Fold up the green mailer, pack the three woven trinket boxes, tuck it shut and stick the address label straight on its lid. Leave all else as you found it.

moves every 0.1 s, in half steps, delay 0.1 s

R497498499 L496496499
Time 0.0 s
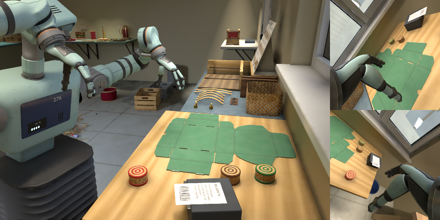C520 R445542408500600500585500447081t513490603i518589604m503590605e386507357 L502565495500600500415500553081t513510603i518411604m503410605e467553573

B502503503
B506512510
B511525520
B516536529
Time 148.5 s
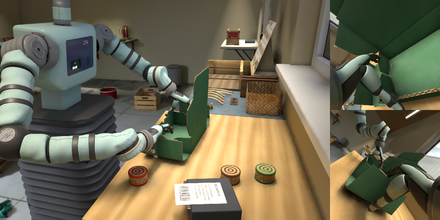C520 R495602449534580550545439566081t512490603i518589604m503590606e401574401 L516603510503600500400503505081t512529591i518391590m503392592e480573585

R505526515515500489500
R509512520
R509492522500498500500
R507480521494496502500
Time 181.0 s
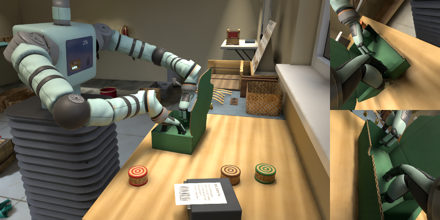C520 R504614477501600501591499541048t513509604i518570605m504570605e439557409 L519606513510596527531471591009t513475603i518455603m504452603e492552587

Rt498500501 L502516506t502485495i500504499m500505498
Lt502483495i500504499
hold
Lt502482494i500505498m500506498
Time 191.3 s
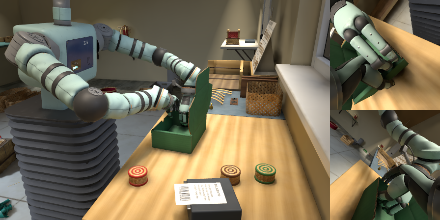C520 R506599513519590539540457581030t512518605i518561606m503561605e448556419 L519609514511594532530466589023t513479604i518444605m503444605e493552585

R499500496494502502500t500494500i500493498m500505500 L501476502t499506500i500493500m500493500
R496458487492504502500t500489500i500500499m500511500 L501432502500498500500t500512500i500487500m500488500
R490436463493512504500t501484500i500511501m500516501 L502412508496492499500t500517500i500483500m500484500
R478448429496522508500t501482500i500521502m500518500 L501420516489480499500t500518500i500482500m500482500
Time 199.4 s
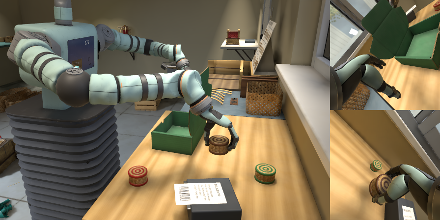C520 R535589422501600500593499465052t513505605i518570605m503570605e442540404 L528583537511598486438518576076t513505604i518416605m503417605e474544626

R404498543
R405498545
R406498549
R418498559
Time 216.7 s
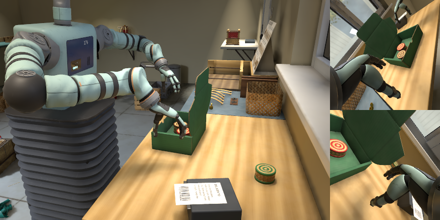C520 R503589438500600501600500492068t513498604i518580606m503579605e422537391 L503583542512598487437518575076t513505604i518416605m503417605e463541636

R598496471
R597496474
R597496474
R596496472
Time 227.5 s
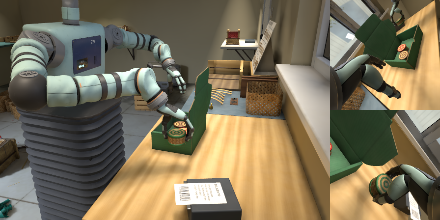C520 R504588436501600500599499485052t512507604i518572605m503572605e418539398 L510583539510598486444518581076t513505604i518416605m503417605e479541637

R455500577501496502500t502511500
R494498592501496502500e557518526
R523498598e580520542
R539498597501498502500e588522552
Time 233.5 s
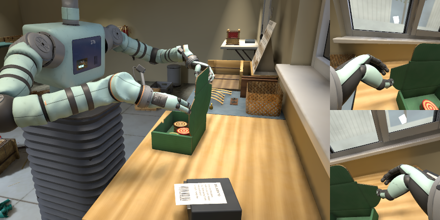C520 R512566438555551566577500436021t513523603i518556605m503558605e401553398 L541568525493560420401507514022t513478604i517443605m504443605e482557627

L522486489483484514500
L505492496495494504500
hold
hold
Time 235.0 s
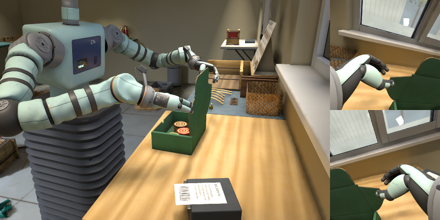C520 R514567440557550566576500435026t513520604i518558605m503558606e402556400 L545567522497550414400500504026t513480605i518441605m503441605e483563621

R515516529500502500500 L495514470500504500500
R515516527e524520517 L495514470500504500500
R514514525 L495514472500504500500
R507506517 L497506484
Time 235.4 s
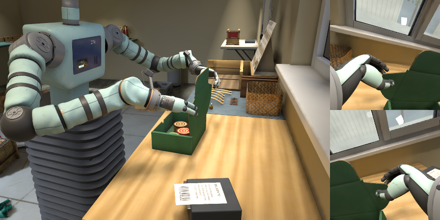C520 R518571446557550565575500434026t513520604i518558605m503558606e407562403 L544571514494550414400500507026t513480605i518441605m503441605e485567616

R500500506 L496500495
hold
hold
Rt500502500i500497500m500497500 Lt500496500i500503500m500502500
Rt500505500i500495500m500494500 Lt500494500i500505500m500505500
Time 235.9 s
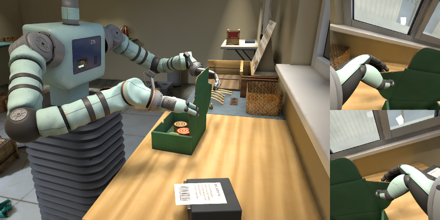C520 R519572447557550565575500434026t513520604i518558605m503558606e409564405 L544571513493550414400500508026t513480605i518441605m503441605e485568614

Ri500494500 Li500505500
Rt500504500i500494500m500494500 Lt500495500i500505500m500505500
Rt500503501i500494500m500494500 Lt500495500i500505500m500505500
Rt500503501i500494500m500494500 Lt500495500i500505500m500505500
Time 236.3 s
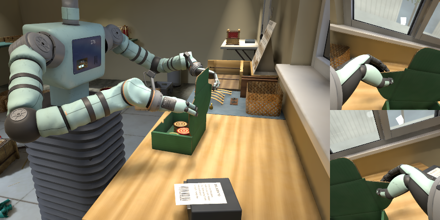C520 R519572447557550565575500434015t513525604i518553606m503552606e409564405 L544571513493550414400500508015t513474605i518447605m503446605e485568614

Rt500504500i500494500m500494500 Lt500495500i500506500m500505500
Rt500506500i500494500m500494500 Lt500495500i500506500m500505500
Rt499507499i500494499m500495499 Lt500495500i500506500m500505500
Ri500496499m500499499 Lt500499500i500505500m500503500
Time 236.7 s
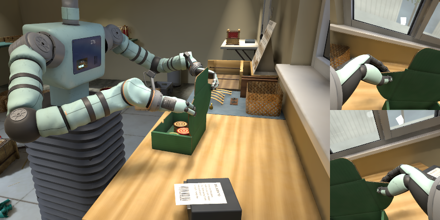C520 R519572447557550565575500434004t513529605i518546606m503546606e409564405 L544571513493550414400500508004t513469605i518453606m503452605e485568614

Rt500505498i500496498m501497498 Lt501492497i500505498m500502499
Rt502512495i499492497m501494497 Lt502484493i499509495m501504497
Rt503519492i499488495m501491496 Lt502478489i499512493m501505496
Rt502520492i499488495 Lt502479490
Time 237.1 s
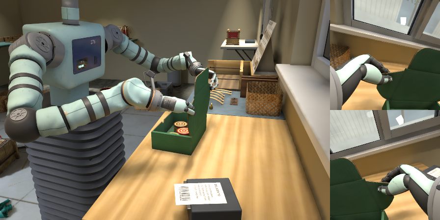C520 R519572447557550565575500434000t513531604i518542605m504545606e409564405 L544571513493550414400500508000t513468605i518457606m503454605e485568614

Rt502519492i498488494 Lt502480491i498513494m500507497
Rm500492496 Lt502481492
R497498503500502500500t502520492i495490495 L496496501500498500500
R488498508500514500500 L486498502500484500500
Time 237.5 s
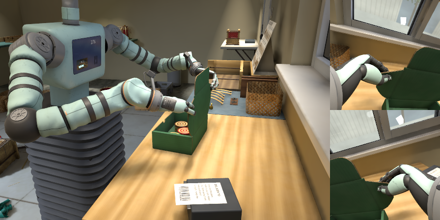C520 R519572447557550565575500434000t514531604i522540604m504543605e409564405 L544571513493550414400500508000t512466604i516456605m504454605e485568614

R478498515500528500500 L474498504500470500500
R475496520500536500500 L470498503500462500500
R479496526500538500500 L469498501499460498500
R482498529501538497500t504520491i494489494 L469498495497462499500
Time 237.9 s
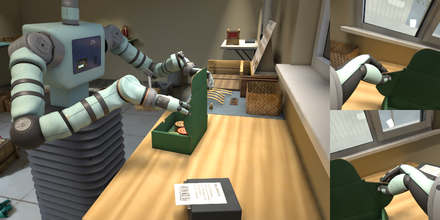C520 R515572449567550554562500422000t513531604i522540604m503544606e408572411 L540571514510551414401500489000t511466604i514456605m503454605e480576610

R484500535501536497500 L467498489498462501500
R484500543501536497500 L461500483498462501500
R482504550503534495500t505517492m501489494 L454502479496462499500
R479510553503530491500e503556604 L450506476492464496500
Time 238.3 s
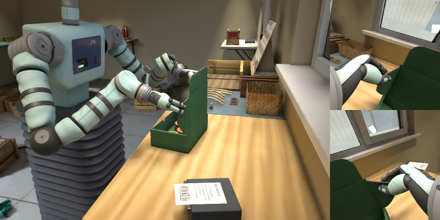C520 R511572454581549533538500408000t513534603i520542605m503545606e412586427 L535572513535550420408500460000t512465604i514455605m503455604e471589596

R478516551503524489500e485550599 L448512475492470494500
R475524539503514489500i497486493m500494497e467536569 L450520480490482495500i503517493
R472530530505504488500e452528540 L452528488487492493500t500482492i503518492
R472536524504500486500t500519492i497486494e443522526 L456534493486500494500t501480492i503518493
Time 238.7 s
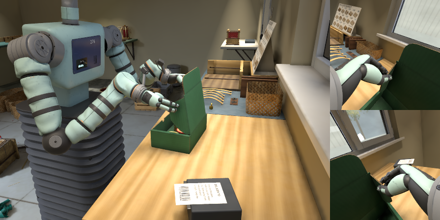C520 R506575462589542518520499402000t515531604i519543605m503543605e408596445 L525574511555544429421501439001t514466604i513452606m503452605e459597585

R474540519504498486500e440518521 L461538498486504494500e445514532
R476544516505496488500m502491496e439512519 L466540500487506493500e436514529
R477544514505496490500e443508518 L469542501489506493500e438510530
R481546512502494493500e447506517 L471546501491508497500e446506528
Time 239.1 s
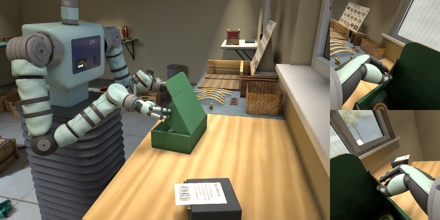C520 R499582465593531517518499402001t517531604i524545606m503544606e394600451 L517581513560533427422501437002t515465605i518450607m503452606e446600590

R484546509501492496500e452504515 L475548502493508498500e449502525
R485548507502492499500e456502514 L482550502e454502519
R487546506501492502500e464500513 L487546500501508502500t503480490e462500512
R494528506t503521492m499491495e478500505 L493530498e478500509
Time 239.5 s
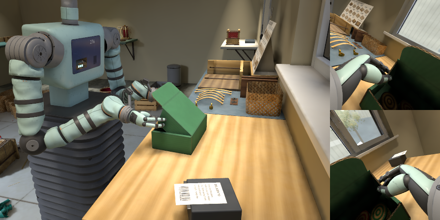C520 R494591466595526518519500402002t514530604i525545606m505545606e383601455 L512591515560527424421501438002t513466605i519451607m503452606e434601595

R499512504
R501504504501494504500
Rt505522491i491483492
Lt505479491m500507497
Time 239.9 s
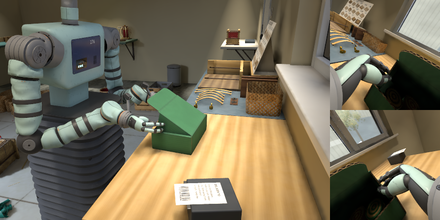C520 R493595466595526519520499402003t513529605i525545606m505545606e381601457 L512594516558527424420501439002t513467604i519452607m503453605e431601596

hold
Rt506522491i496485493
hold
hold
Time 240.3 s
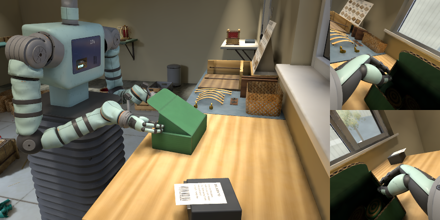C520 R494595466594527519520499402002t514530604i520544606m504545606e381601457 L512594516558527424420501440002t513467604i519452607m503453605e431601596

hold
Rt502521492i492484493m500493497 Lt505479491i497517493m501505498
Rt501511497i494491497m500497499 Lt502490497i498508497m501503499
Rt500499500i501500500m500499500 Lt499500500i501500500m499500500
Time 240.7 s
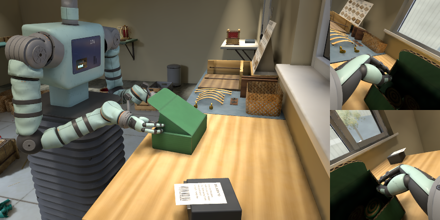C520 R494595466594527519520500402002t517529605i523545606m504544605e381601457 L512594516558527424420501440001t514467605i517452607m503454605e431601596

Ri503501500m500501500 Lt499501500i504498501m499499500
Rt500498500i503502500m500502500 Lt499501500i502498500m499498500
Rt500498500i502502500m500503500 Lt499502500i501498500m500497500
Rt499497500i502505500m500505500 Lt499503499i501498499m500496500
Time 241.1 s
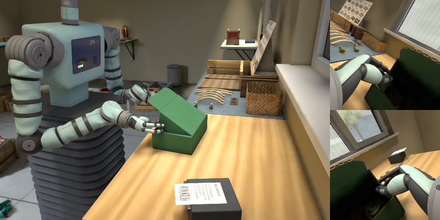C520 R494595466594528520521500402006t518527605i524547607m504545606e381601456 L512595515557528423420500440005t515469605i519449607m502453605e431601596

Rt497492500i498511499m500511500 L497498499t499509499i500492498m501491500
Rt497488500i495516498m500514500 Lt499511500i500489498m501490500
Rt497484500i494518498m499517500 Lt499509500i499490497m501492500
Rt498482499i496517499m499517499 Li499496499
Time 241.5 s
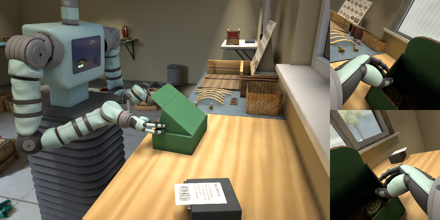C520 R494595467594528521522500402024t515520605i523557606m504555606e381601456 L512595515557528423419500441020t514476604i519442605m503445605e431601596

Rt498481499i497516500m499516500 Li499501500
Rt499484500i498516501m500519500 Li499503501
Rt499485499i498513500m500519500
hold
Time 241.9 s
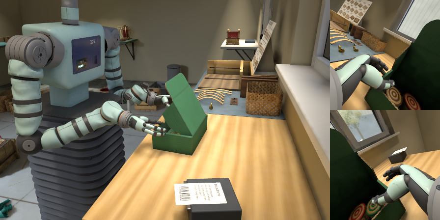C520 R494595467594528521522500403067t513499605i519580606m504576606e381601456 L512595515557528423419500441029t513481604i518439605m503440605e431601596

Ri500505499 Li500501500
Ri500503499
hold
hold
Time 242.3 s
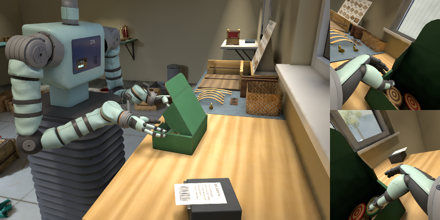C520 R494595467594528521522500403081t513490603i518588605m504589605e381601456 L512595515557528423419500441028t513481604i518440605m503440605e431601596

R482492495e478498509 L488492514e480498509
R455484489500498500500e449496512 L473484534501502497500e455494523
R448476476494488506500 L461478537514506491500
R466474465485470513500 L460476525530514482500
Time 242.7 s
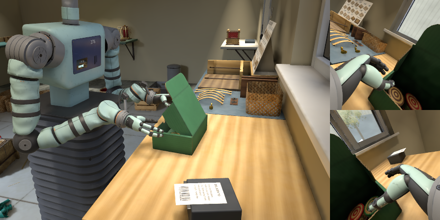C520 R489594465593528522523500403081t512490603i518589604m504590605e375601457 L509593518556528422419501441028t513481604i518440605m503440605e427600598

R491474459481458519500 L465478509539518477500
R510478459479456519500e524432343 L472482498541518478500e530484543
R517480461479454521500 L475482493541518477500e537486539
R520480464479454521500 L475482493540518475500e537486532
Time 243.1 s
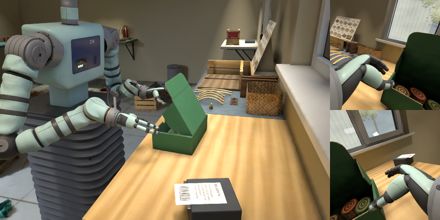C520 R486589458580543541549492413081t513490603i518589604m504590605e374591430 L501589522552541425415527455028t513481604i518440605m503440605e428597609

R518480465479454521500 L472480492537516471500e533488523
R516480465478454522500 L472478490535512466500e528490516
R519480467478454522500 L470476486535508464500e527496504
R521480466479454521500 L471474480534504462500e524502490
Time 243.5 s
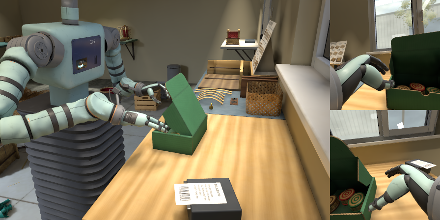C520 R489586451554563557578490438081t513490603i518589604m504590605e384563402 L495586520555550433421557477028t513481604i518440605m503440605e435595614

R522482470479454521500 L471462467532500461500e525512467
R526484475478452517500 L472446452533498464500e527520439
R533488485479452513500e570418497 L472434439532498469500e530524415
R539490498479452507500 L473428433529498474500e534520401
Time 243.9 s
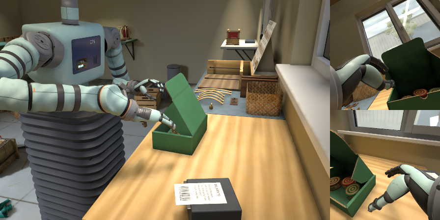C520 R494584444522578559595495471081t513490603i518589604m504590605e398533393 L490577512569549447440580496028t513481604i518440605m503440605e441597606

R545496515482448502500 L476428432532504482500e539512397
R551498530484446495500 L479426433537514490500e553498395
R554502539485448492500 L483444453530514495500e544492421
R555504541484448490500 L490474482514508498500
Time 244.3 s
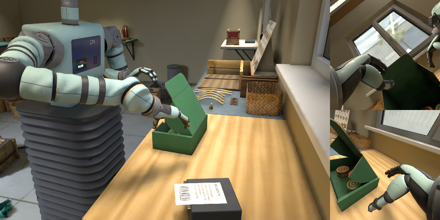C520 R504584445500586551599494509081t513490603i518589604m504590605e413532396 L485562497575551457453586520028t513481604i518440605m503440605e450600583

R553504542484448490500
R553504542484448490500
R553504540484448490500
R554504539484450490500
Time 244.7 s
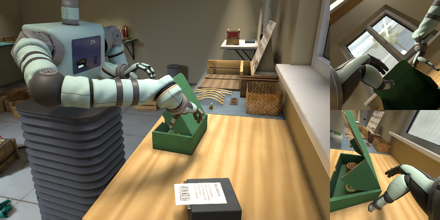C520 R516586454488591539587491548081t513490603i518589604m504590605e432540406 L484559495574553458454585527028t513481604i518440605m503440605e452599579

R554506538484450490500
R554506538484450490500
R545518536484454490500 L499496503
R534536535486460490500
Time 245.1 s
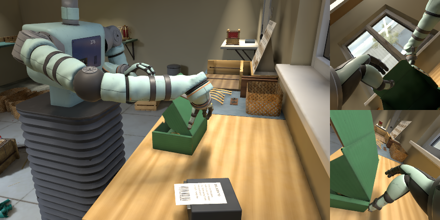C520 R528587461482596523561493579081t513490603i518589604m504590605e452542425 L484559494574553458454585527028t513481604i518440605m503440605e452599579

R513548527489472493500
R492558515
R487544504497498499500
R489518499
